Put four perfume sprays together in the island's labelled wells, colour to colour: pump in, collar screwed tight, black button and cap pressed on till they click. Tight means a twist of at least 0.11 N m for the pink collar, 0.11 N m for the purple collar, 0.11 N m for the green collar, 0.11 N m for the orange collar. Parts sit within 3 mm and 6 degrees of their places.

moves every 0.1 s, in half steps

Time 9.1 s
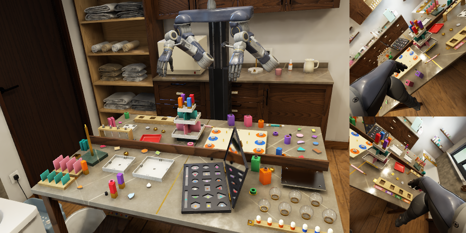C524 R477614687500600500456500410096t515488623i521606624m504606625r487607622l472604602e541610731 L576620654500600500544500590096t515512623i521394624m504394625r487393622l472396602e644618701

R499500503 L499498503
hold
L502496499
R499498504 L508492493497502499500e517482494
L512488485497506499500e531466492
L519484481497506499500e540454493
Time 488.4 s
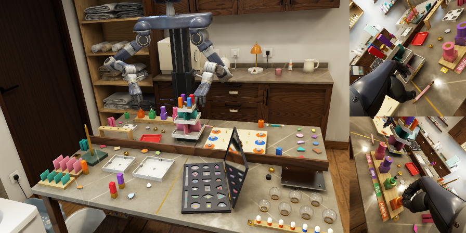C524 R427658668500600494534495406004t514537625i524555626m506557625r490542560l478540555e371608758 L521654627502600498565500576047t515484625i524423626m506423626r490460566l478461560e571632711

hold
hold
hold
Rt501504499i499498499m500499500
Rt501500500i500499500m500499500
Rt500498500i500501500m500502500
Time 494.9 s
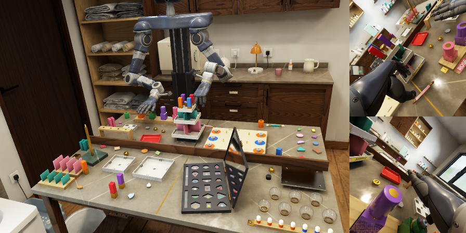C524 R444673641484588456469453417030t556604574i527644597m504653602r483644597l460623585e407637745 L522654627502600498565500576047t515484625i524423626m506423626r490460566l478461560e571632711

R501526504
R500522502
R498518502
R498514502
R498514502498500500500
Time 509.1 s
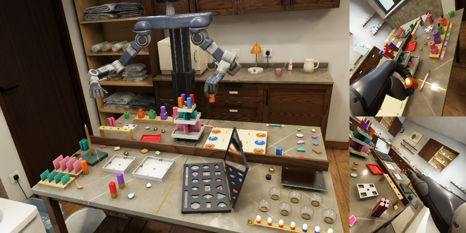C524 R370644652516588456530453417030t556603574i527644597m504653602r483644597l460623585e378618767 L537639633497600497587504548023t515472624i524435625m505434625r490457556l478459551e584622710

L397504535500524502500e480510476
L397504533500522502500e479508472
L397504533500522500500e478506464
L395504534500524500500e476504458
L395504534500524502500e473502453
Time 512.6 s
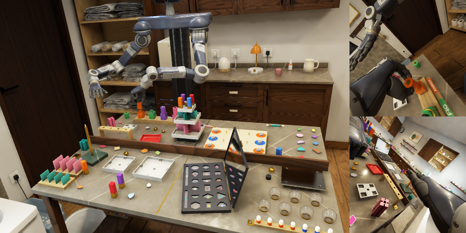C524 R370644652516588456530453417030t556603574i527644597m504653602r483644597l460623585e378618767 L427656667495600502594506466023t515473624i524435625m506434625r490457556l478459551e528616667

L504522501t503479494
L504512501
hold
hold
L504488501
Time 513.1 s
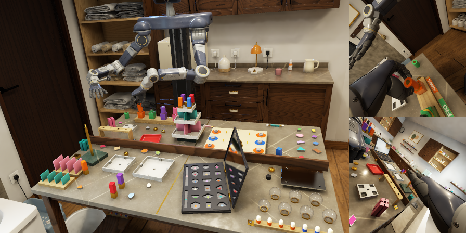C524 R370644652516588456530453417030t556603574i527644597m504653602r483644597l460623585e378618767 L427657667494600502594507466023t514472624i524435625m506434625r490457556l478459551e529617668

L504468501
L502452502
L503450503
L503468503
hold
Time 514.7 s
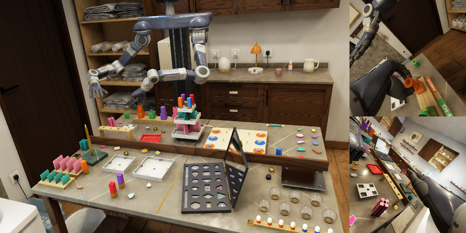C524 R370644652516588456530453417030t556603574i527644597m504653602r483644597l460623585e378618767 L427659667493600503594507466023t515473624i524435625m506434625r490457556l478459551e529618669

hold
hold
L502502502
L502504502t503484495i498509497m500508497
Lt501495499i499503499m500503499
L502500502t500501500i500499500m500499500
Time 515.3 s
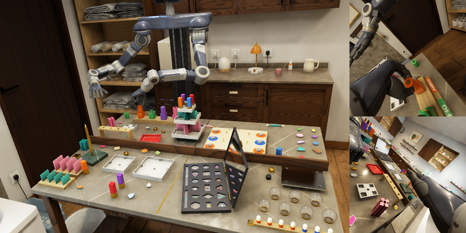C524 R370644652516588456530453417030t556603574i527644597m504653602r483644597l460623585e378618767 L427659667493600503594507466023t515473624i524435625m506434625r490457556l478459551e529618669

Lt499502500i500498500m500498500
Lt500503500i500497500m500496500
Lt500504500i500496500m500496500
Lt500507500i500492500m500492500r500502504l500501501
Lm500494500l501502505
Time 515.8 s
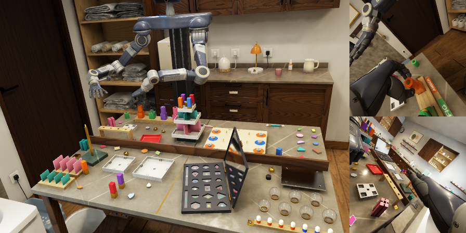C524 R370644652516588456530453417030t556603574i527644597m504653602r483644597l460623585e378618767 L427660667493600503594507466032t515477624i524430625m506430625r490457556l478459551e529618669

Lt500503500r500502507l501501504
Lt500501500m500499500l501501503
L502496502r500500504l500500502
L504482499r500500502
L504468499r500500502l500500502
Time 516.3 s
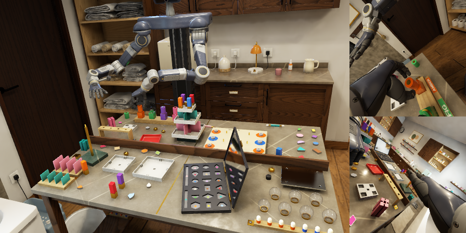C524 R370644652516588456530453417030t556603574i527644597m504653602r483644597l460623585e378618767 L427659667493600503594507466042t515482624i524425625m506424625r490459563l478460556e529618669

L504476499r500500502
Ll500500502
L502498502
L502498502
Lt500495500i500504500m500504500l501501501
Li500505500m500505500
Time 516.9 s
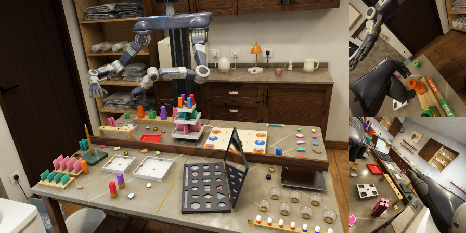C524 R370644652516588456530453417030t556603574i527644597m504653602r483644597l460623585e378618767 L427655667493600503594507466039t515480624i524426625m506426625r490459566l479461559e529617668

Lt500495500m500505500
Lt500496500i500505500m500505500
Lt500496500i500505500m500505500
Lt500496500i500505500m500505500
Lt500495500i500505500m500505500
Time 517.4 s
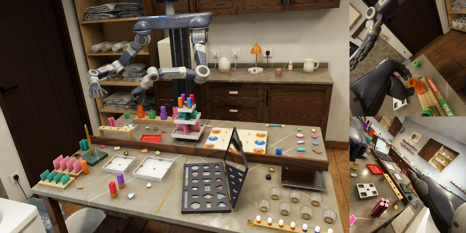C524 R370644652516588456530453417030t556603574i527644597m504653602r483644597l460623585e378618767 L427655667493600503594507466025t515474625i524434625m506434625r490459566l479461559e529617668

Lt500495500i500505500m500505500
Lt500495500i500505500m500505500
Lt500495500i500505500m500505500
Lt500495500i500505500m500505500
Lt500495500i500505500m500505500
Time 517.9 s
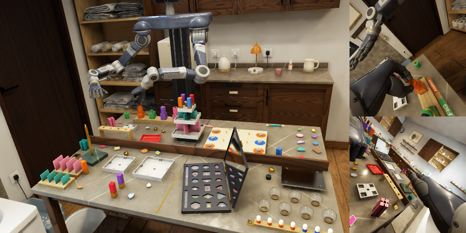C524 R370644652516588456530453417030t556603574i527644597m504653602r483644597l460623585e378618767 L427655667493600503594507466010t515466625i524442625m506442625r490459566l479461559e529617668

Lt500495500i500505500m500505500
Lt500495500i500505500m500505500
Lt500495500i500505500m500505500
Lt500495500i500505500m500504500
L502500502t500497499i500502499m500502499
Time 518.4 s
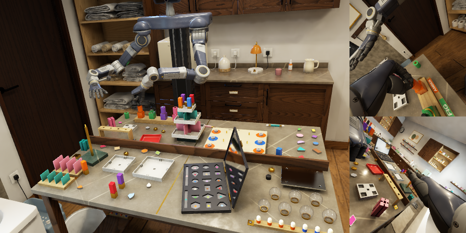C524 R370644652516588456530453417030t556603574i527644597m504653602r483644597l460623585e378618767 L427655667493600503594507466000t515459625i524448626m506449626r490459566l479461559e529617668

L502504502t500492497i499505498m500504498r500500499l500499499
L502510502t501487495i498507497m499507497r500500497l500500497
L503516503l501500497
L503526505t501485494i498508497m499507496r500500497l501500497
L503534505r500500497l501499497
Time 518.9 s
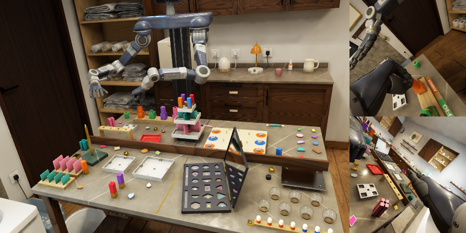C524 R371643652516588456530453417030t556603574i527644597m504653602r483644597l460623585e378618767 L427656667492600503594508466000t515456623i524450625m506451624r490460562l479461556e529617668

L501540504
L499540504m500506497r500500497l500500498
L501538504r499500497l500500498
L501528504l500500498
L500516502r500499498l500499498
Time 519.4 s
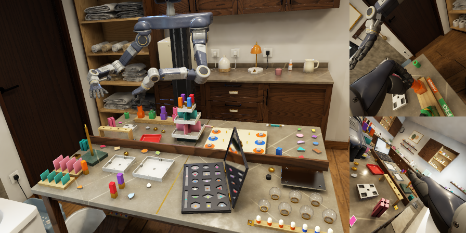C524 R371644652516588456530453417030t556603574i527644597m504653602r483644597l460623585e378618767 L427656667492600503594508466000t515455623i524450625m507451624r490460558l479460553e529618669

L500502500
L500492500i497506497r500499499l500499499
L502490502t500496498i499500499m500498499r500500501l500500501
Lt500513501i501487501m500485501r500500504l500501503
Lt499524501i501476501m501478500r500501504l501502507
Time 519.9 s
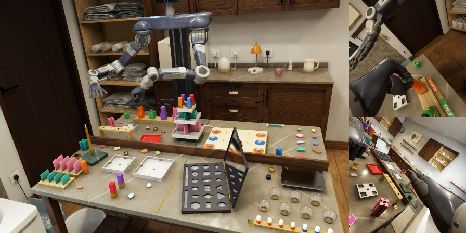C524 R370644652516588456530453417030t556603574i527644597m504653602r483644597l460623585e378618767 L427655667493600503594507466002t516460623i524444625m507443625r490459560l479460554e529617668

Lt499525502i501480501m501478501r500501507l500501506
Li499486499m499486500
Lt500507500i499495499r499499503l500500502
Lm499498500r500500502
Lr500500501
hold
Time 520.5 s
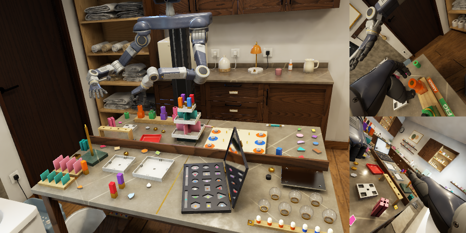C524 R370644652516588456530453417030t556603574i527644597m504653602r483644597l460623585e378618767 L427655666493600503594507466042t515481624i524425625m506425625r490460566l479461559e529617668

L502500502
L500508502
L500516502t500495500i500504500m500504500e498500500
L500520502i500505500e498500500
L500520502t500495500m500504500
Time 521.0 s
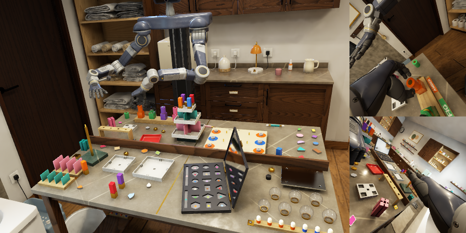C524 R370644652516588456530453417030t556603574i527644597m504653602r483644597l460623585e378618767 L427658667493600503594507466036t515479624i524428625m506427625r490460566l479461559e529617668

L501512504t500496500i500505500m500504500
L502502502500498500500t500496500i500505500m500504500
Lt500496500m500504500
L502498502500500500500t500499500i500505500m500504500
L502494502t500501500i499500500m500504500
